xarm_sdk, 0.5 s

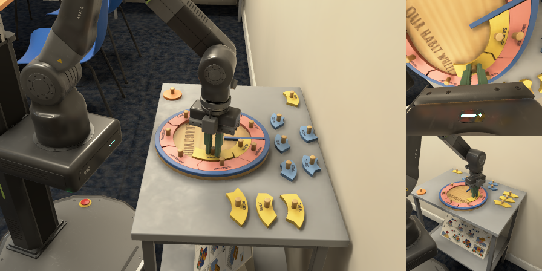R 496 10 39, 0 0 -100, 100 -2 0, 12. Camera 747 -783 681, -27 77 -59, 94 34 2
arm.set_servo_cartesian([496.4, 9.7, 39.2, -179.7, 0.2, 88.7])
arm.set_gripper_position(95)

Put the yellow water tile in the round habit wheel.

arm.set_servo_cartesian([500.9, 8.9, 34.8, -179.7, 0.2, 90.7])
arm.set_gripper_position(196)
